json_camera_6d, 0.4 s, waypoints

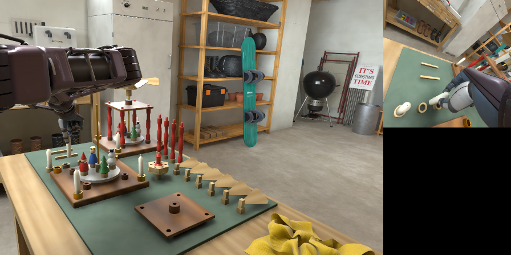R -412 38 958, -6 96 26, -5 -26 96, 4, tips 13 26 104, 13 49 105, 6 37 55, -8 35 49, -18 33 45. Base. Camera 422, 6 -96 -26
{"arm": {"position": [-0.412, 0.038, 0.958], "rotation": [-0.997, -0.046, -0.061, -0.047, -0.263, 0.964], "gripper": 0.004, "thumb": [0.013, 0.026, 0.104], "index": [0.013, 0.049, 0.105], "middle": [0.006, 0.037, 0.055], "ring": [-0.008, 0.035, 0.049], "little": [-0.018, 0.033, 0.045]}, "base": [0.000, 0.000, 0.000]}

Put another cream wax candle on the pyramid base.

{"arm": {"position": [-0.360, 0.007, 1.024], "rotation": [-0.935, 0.041, -0.353, -0.351, -0.261, 0.899], "gripper": 0.000, "thumb": [0.013, 0.034, 0.102], "index": [0.014, 0.042, 0.103], "middle": [0.005, 0.037, 0.055], "ring": [-0.008, 0.034, 0.050], "little": [-0.018, 0.033, 0.045]}, "base": [0.000, 0.000, 0.000]}
